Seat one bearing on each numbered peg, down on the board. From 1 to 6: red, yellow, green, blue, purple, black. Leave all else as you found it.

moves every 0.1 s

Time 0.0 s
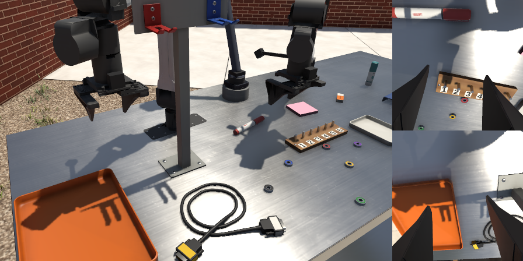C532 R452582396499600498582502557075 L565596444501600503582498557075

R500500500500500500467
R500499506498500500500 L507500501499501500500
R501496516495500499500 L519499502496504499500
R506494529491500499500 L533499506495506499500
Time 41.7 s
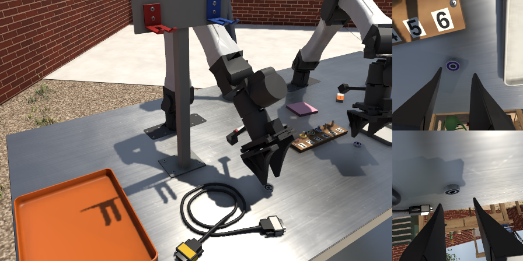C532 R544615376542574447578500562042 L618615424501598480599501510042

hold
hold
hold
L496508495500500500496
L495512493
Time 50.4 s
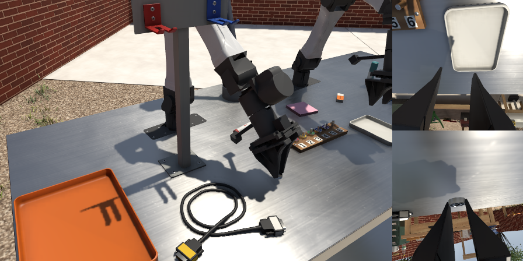C532 R552616385549573453570500572021 L632598441505598481596501528042

R542478536497487496500
R541477537498487497500
R541477539498487497500
R541483541499487498500
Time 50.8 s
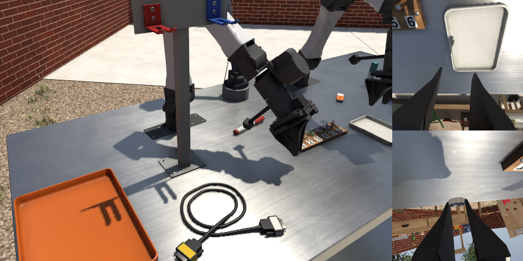C532 R566610400559571461556499583021 L632598441505598481596501528042

R541490541499487499500
R542493540499487499500
R543496540499487498500
R542499542499487498500
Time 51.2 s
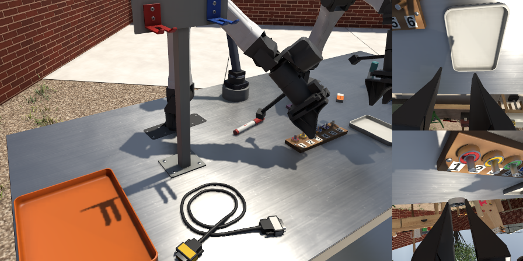C532 R581608415566569472540499591021 L632598441505598481596501528042

R542500543499486498500
R543500544499485498500
R543499543499485497500
R543499543498485497500
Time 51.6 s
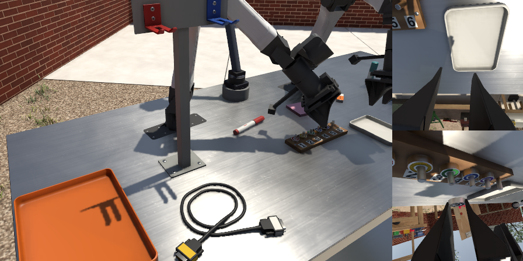C532 R594609432571568484523499597021 L632598441505598481596501528042

R541500541499485497500
R534500533499485497500
R526501525499486497500
R517501515
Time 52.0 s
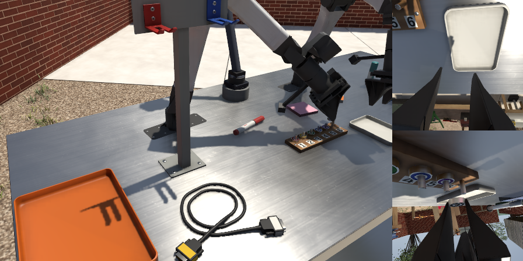C532 R604609443574567495506500600021 L632598441505598481596501528042

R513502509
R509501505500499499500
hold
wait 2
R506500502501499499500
